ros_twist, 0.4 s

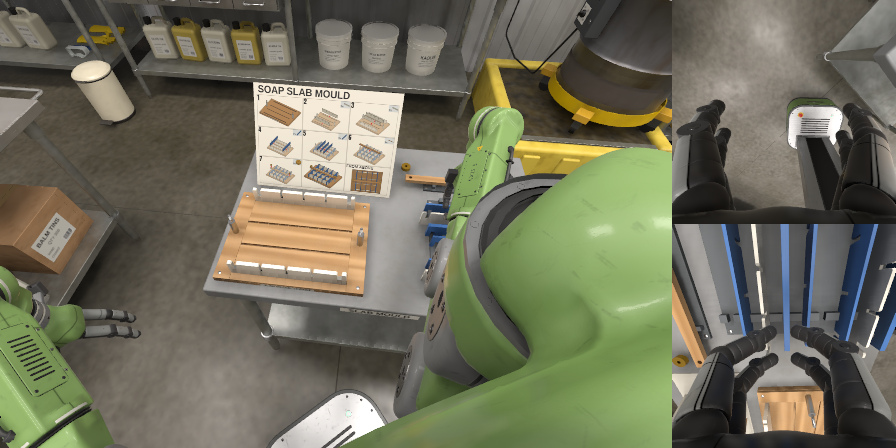R 340 -562 117, 0 1 -100, -77 64 1, 14, tips 19 -15 147, 18 15 147, -18 16 146, -18 -15 146. L 477 268 128, 0 0 -100, 0 -100 0, 126, tips 18 74 147, 18 -74 147, -18 -74 147, -18 74 147. Base. Head -33 55. Camera 93 -40 765, 48 -31 -82, -55 -84 0

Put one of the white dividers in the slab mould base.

right_twist: {linear: {x: -0.062, y: -0.174, z: -0.031}, angular: {x: 0.00, y: 0.00, z: 0.00}}
right_gripper: {position: 0.014}
right_thumb: {thumb_x: 0.000, thumb_y: 0.000, thumb_z: 0.000}
right_index: {index_x: 0.000, index_y: 0.000, index_z: 0.000}
right_middle: {middle_x: 0.000, middle_y: 0.000, middle_z: 0.000}
right_ring: {ring_x: 0.000, ring_y: 0.000, ring_z: 0.000}
left_twist: {linear: {x: 0.000, y: -0.001, z: 0.000}, angular: {x: 0.00, y: 0.00, z: 0.00}}
left_gripper: {position: 0.126}
left_thumb: {thumb_x: 0.000, thumb_y: 0.000, thumb_z: 0.000}
left_index: {index_x: 0.000, index_y: 0.000, index_z: 0.000}
left_middle: {middle_x: 0.000, middle_y: 0.000, middle_z: 0.000}
left_ring: {ring_x: 0.000, ring_y: 0.000, ring_z: 0.000}
cmd_vel: {linear: {x: 0.000, y: 0.000}, angular: {z: 0.000}}
head: {pan: 0.00, tilt: 0.00}
